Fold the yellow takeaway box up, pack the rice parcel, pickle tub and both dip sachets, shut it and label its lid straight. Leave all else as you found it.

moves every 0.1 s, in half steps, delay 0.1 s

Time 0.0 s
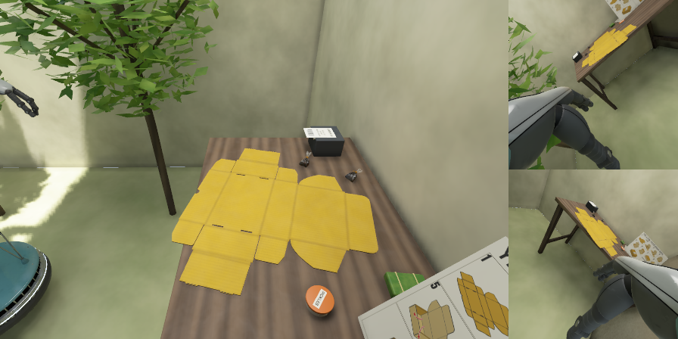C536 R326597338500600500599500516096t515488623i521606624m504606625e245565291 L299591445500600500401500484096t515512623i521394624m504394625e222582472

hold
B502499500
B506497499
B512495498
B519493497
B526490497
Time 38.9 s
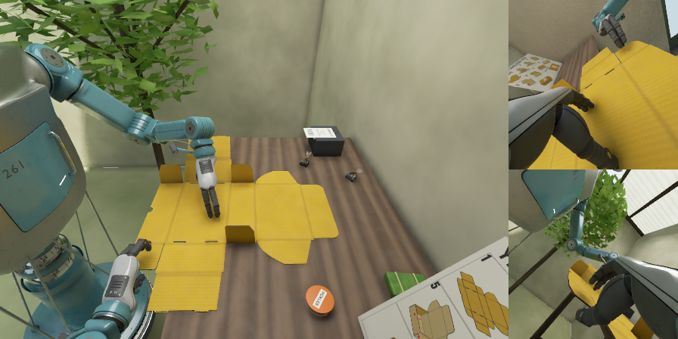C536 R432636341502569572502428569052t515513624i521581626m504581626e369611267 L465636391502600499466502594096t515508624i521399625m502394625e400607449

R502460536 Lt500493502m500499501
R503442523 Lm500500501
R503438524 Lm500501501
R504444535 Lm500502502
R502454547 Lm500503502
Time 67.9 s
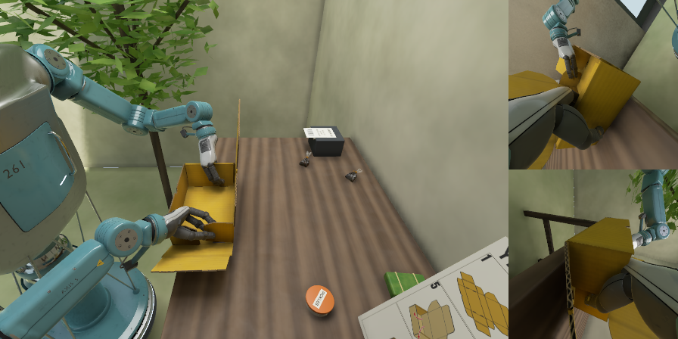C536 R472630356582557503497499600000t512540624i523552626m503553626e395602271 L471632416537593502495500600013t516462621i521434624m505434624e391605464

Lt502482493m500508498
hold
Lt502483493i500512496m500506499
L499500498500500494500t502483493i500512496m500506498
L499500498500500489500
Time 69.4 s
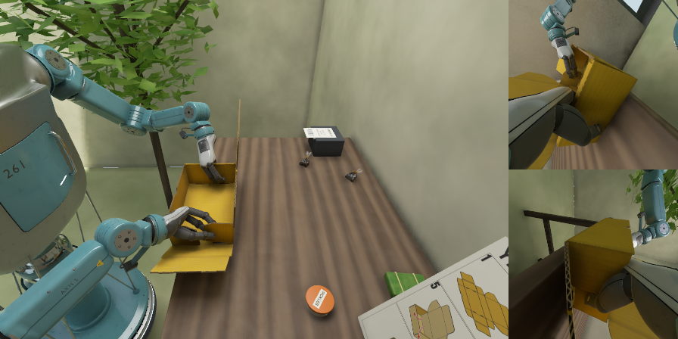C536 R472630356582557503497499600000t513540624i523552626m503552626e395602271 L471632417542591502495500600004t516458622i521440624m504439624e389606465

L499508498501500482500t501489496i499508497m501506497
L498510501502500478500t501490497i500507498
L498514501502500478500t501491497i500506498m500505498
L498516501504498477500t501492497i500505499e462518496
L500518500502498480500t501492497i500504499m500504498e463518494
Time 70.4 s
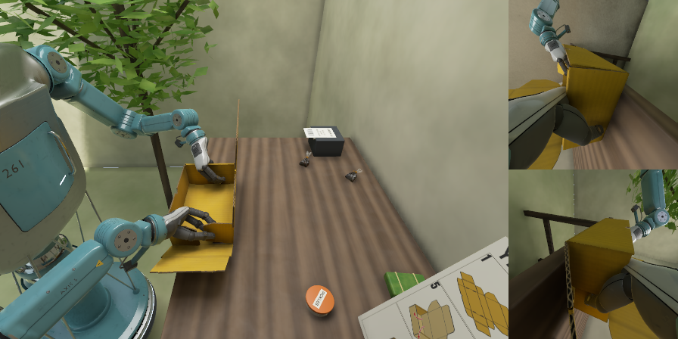C536 R472630355582557502498499600000t513540624i523552626m503552626e395602271 L471633416562579504494501600006t516460623i522441625m504440624e380610465

R504504498498498516500t499500500i500499500m500499500 L501512502500504511500t499500500i499500500m500500499
R504500498498498520500t500499500i500501500m500501500 L503510503500504515500t500501500i500499500m500499500
R504496498498498522500t500499500i500501500m500502500 L503500503500502517500t501501500i501498500m500498500
R501480497501500528500t500499500i500502500m500503500 L491462499496496517500t501502500i501497500m500497500
R495462498500502532500t500498500i500503500m500503500 L476426495492490516500t501503500i500497500m500497500
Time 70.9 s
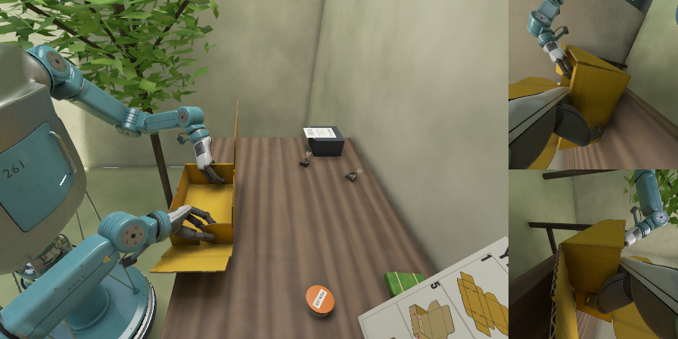C536 R472629355572570503497500600001t512538624i523554626m503554626e402596270 L471632416550586503495500600009t516462623i522438625m504438624e386607466

R490450497501502534500t501491500i500509500m500509500 L473416492490480519500t500513501i500491501m500491501
R489450494502502536500t502486500i499515500m501512499 L477426486490472523500t499518501i500486501m500486501
R489450483505504539500t502483500i499516499m501512499 L487446479487466527500t499517501
R485444469511508539500t502482500i498518499m501517500 L493464473483460528500e528504467
R480442446522512534500t501481500i499518499m500519500 L499478466486456529500t500506500e530508458
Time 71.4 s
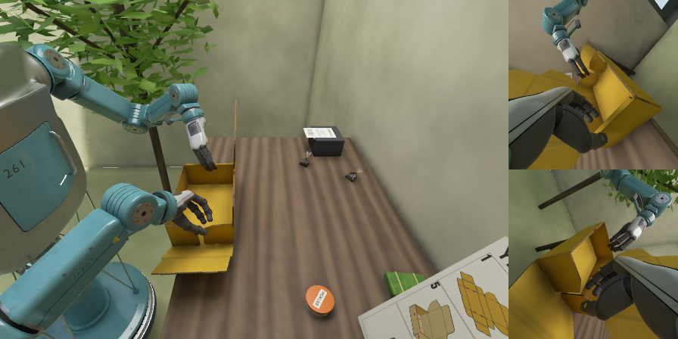C536 R469618353548588503499497600026t514525624i523568626m504566625e409588270 L465615413534594503475506597038t515478624i522425626m504425625e391605465

R476442425531514528500t500481500i499518500m500521500 L503492455489458531500
R475446413534518525500t500482500i499517500m500519500 L510516444492460533500
R476454408536520524500t500489500 L513540443494462533500
R479478405534522519500 L513568458496476521500
R483500399531522513500i500502500 L510588477497490510500
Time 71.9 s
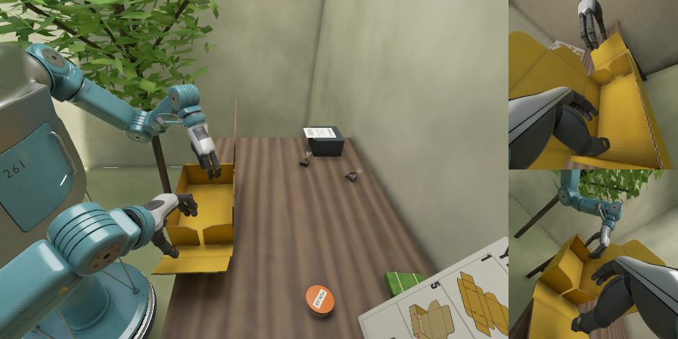C536 R461603332525593526520469593081t515498624i521595625m504595625e392581249 L465618400502600501437501578046t515484624i522423626m504423625e399608450

R484514396528522510500e408478443 L504586490
R485524400527524508500e415476455 L503570497
R488548418525522507500e429494473 L502550499
R491572441520516502500e446520494 L500532500
R494592470516512498500e463548515 L498522501i499498500
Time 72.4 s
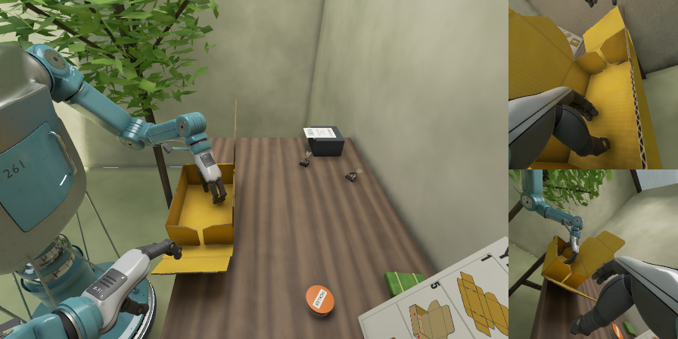C536 R457608309524587542539452578083t515498624i521596625m504596625e374577240 L467635397500600500435500576046t515484624i522424625m504423625e394611449

R498596494512508497500e476562527
R501564502e490542519 Li499497500
R497532510e499516509 Lt501499501i500496500
Ri503504500e505502502
Ri503505500 Lt502497501i500496501m500499501
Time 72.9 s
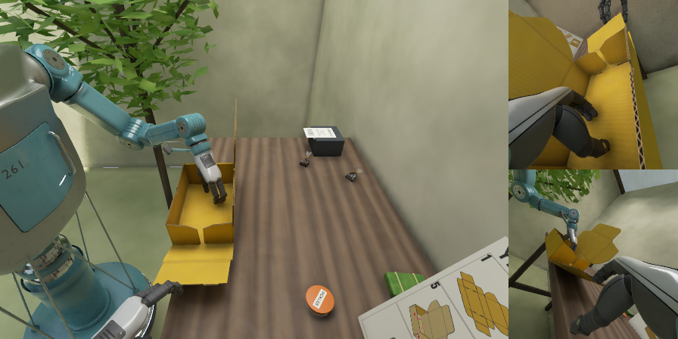C536 R457625304530582549543443570081t515498624i518592626m504596625e368588244 L467635397501600500435500576048t514486624i521424625m504423625e394611448

Ri504506500 Lt502496501i500497501
Ri504506499 Lt502494500i500501500m500501500
Ri504506499 Lt502490499i500504500m500502500
Ri505505499 Lt502491499
R500504511496496502500
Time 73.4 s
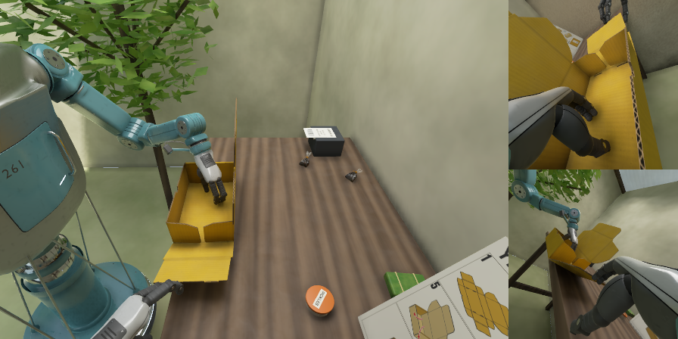C536 R457625305529582549543443570083t515498624i520596625m504596625e368588244 L467635397500600500435500576048t514486625i520422625m504424625e394611448

R506506521489492505500 Lt501496500i501502500m500499500
R513504532481488508500i504503499 L497522503501500502500t501498500i501501500
R519484546486486503500 L496522502t501499500i501499500
R522462554498484496500i502503500 Lt501500500i501498500
R522450554506484493500i498498501 Lm500499500
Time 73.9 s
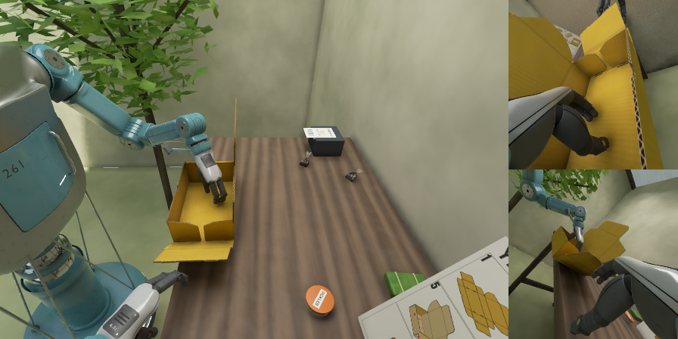C536 R459624310524586544540450576084t515498624i524598625m504596625e374587245 L467635398501600500435500576042t514482624i521425625m504424625e394611448

R521452556508486493500i497497501 Lt501501501
R523458562510486492500
R522464565510486492500e544512529 Li500498501
R521470567508486493500
R520476570508486493500
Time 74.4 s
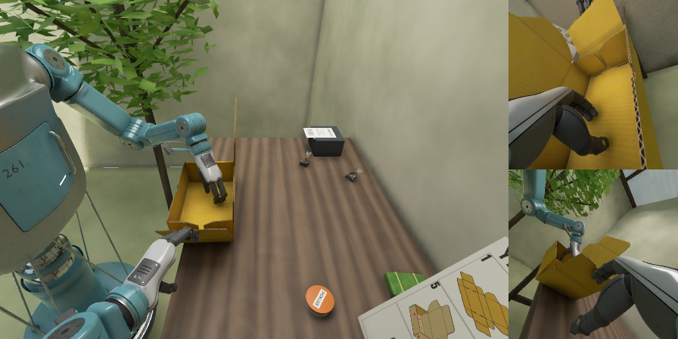C536 R464612326524581554526442577083t515498624i522596626m504596625e385590251 L467635397500600500435500576043t514482624i521425625m504424625e394611448

R520484572510486494500 Lt501501500
R520490572508486493500
R520496565503484492500
R519500557499482492500i499501499
R518508551497482493500
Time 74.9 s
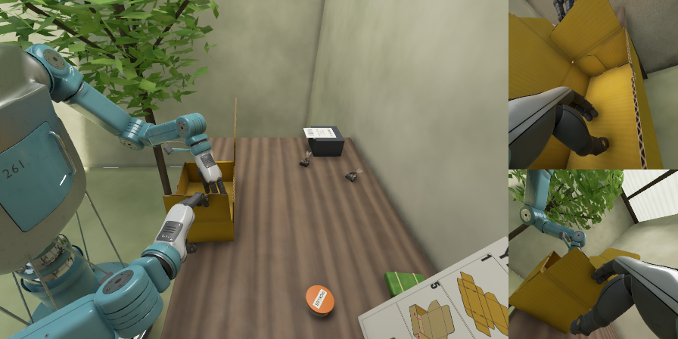C536 R469608345521576562511436576083t515498624i521595626m504596625e397595264 L467635397501600500435501576043t514482624i521426625m504423625e394611448

R520516548497482493500
R519526546495482493500i500502500
R518532544495480493500i500502500
R520538539494480491500i500502500
R518542534493484492500t500502500i500498500m500498500
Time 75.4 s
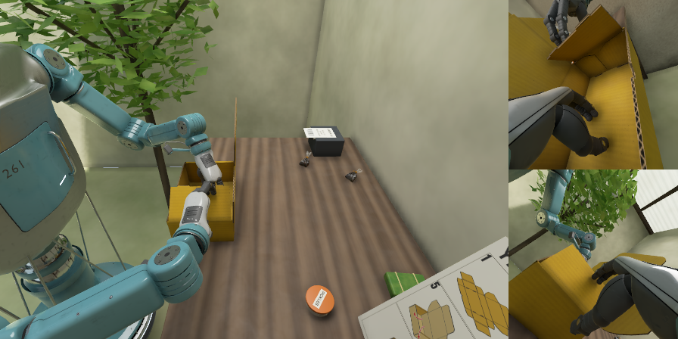C536 R474613359514576563490438578083t515498624i521596625m504596625e410595282 L467635397501600500435501576043t514482624i521426625m504423625e394611448

R507536523480494493500t500503501i500497501m500499500
R498526516468504491500t500509501i500492501m500497500e507482486
R497516508471508492500t501518501i500487501m500494500
R498514505476506495500t501528498i500481500m500490499
R500514504479506496500t501523498
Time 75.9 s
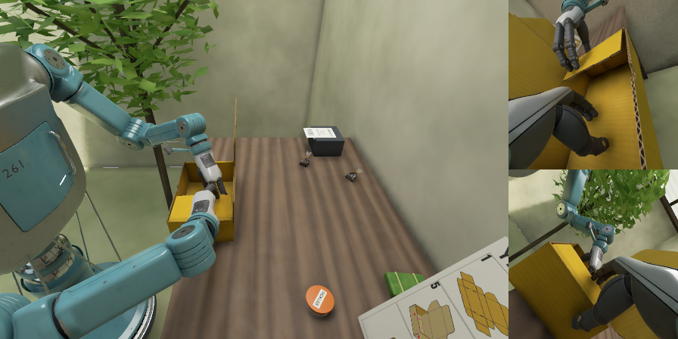C536 R474620363519586547485455588068t515507626i521589626m504591625e413591282 L467635397501600500435501576043t514482624i521426625m504423625e394611448

R500512506480504498500t501516498i500489499m500494499
R499512509479504496500t502511498m500495500
R497516510476506495500t502505499i500499499m500498500
R499520507479506496500t501501500i500501500m500501500
R498524505483506496500t500501501i500500501m500501500
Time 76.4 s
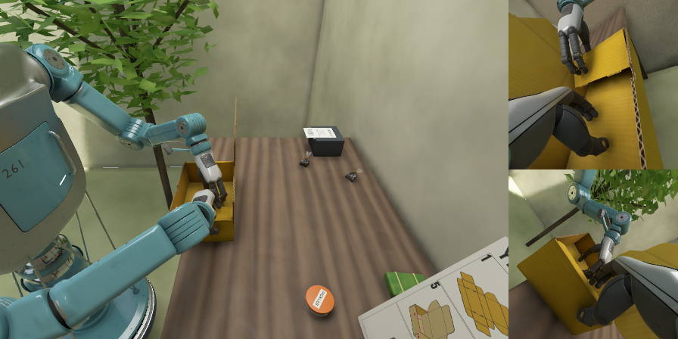C536 R475624362525593527488476596050t514515624i521578625m504582624e415588281 L467635397501600500435501576043t514483624i521426625m504423625e394611448

R499524503485504495500t500500501i500500501m500502500
R500520500488504496500t501500500i501500500m500498501
R501516497490504497500i500501500m500497501
R500516496490502497500i500499500m500498501
R502516495490502497500t501501500i500499500
